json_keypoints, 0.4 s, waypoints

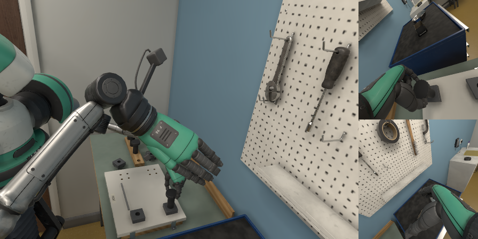R 535 -108 575, 34 66 -67, 82 -56 -13, 96, tips 15 -12 123, 21 106 124, 4 106 125, -13 107 122, -28 104 102. L 496 269 105, 0 0 -100, -73 68 0, 31, tips 16 -13 125, 15 -75 125, 7 -44 64, -10 -41 57, -21 -41 52. Base. Camera 510 -544 852, -3 90 -44, 99 8 11
{"right": {"points": [494.0, -186.8, 655.8, 487.7, -75.6, 582.6, 582.7, -140.5, 567.8], "thumb": [14.9, -12.0, 123.1], "index": [21.1, 105.7, 124.2], "middle": [3.9, 106.3, 125.3], "ring": [-12.5, 106.7, 121.6], "little": [-28.1, 104.4, 102.2]}, "left": {"points": [496.1, 269.9, 224.6, 476.9, 286.9, 104.5, 514.5, 251.7, 104.6], "thumb": [15.5, -13.0, 124.5], "index": [15.4, -75.3, 125.4], "middle": [6.5, -43.6, 64.4], "ring": [-9.5, -41.0, 56.9], "little": [-21.4, -40.9, 52.2]}, "base": [0.0, 0.0, 0.000]}

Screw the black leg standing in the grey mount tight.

{"right": {"points": [493.9, -187.5, 655.9, 487.6, -76.3, 582.7, 582.6, -141.2, 567.8]}, "left": {"points": [494.3, 267.7, 224.4, 487.3, 282.9, 104.2, 501.7, 249.4, 104.7], "thumb": [16.5, -34.8, 121.3], "index": [17.6, -54.9, 120.4], "middle": [6.5, -44.6, 62.8], "ring": [-10.3, -42.7, 55.9], "little": [-21.4, -41.8, 51.4]}, "base": [-0.1, 0.1, 0.000]}
